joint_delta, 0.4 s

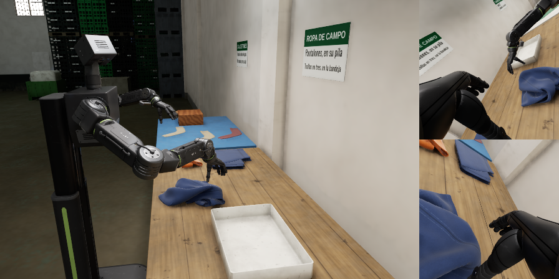R joints 54 37 -66 91 60 -53 3, 563 -99 922, 0 0 -100, 70 71 0, 81, tips 13 -10 103, 18 89 104, 3 90 105, -11 90 102, -24 88 86. L joints 126 114 -118 140 103 -49 -21, 359 277 1121, 24 -25 -94, -67 66 -34, 81, tips 13 10 103, 18 -89 104, 3 -90 105, -11 -90 102, -24 -88 86. Torso joints 798. Base. Camera 363 -1360 1470, 14 95 -28, 99 -15 -1

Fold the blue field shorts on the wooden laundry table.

R466477489447482549475500t500500500
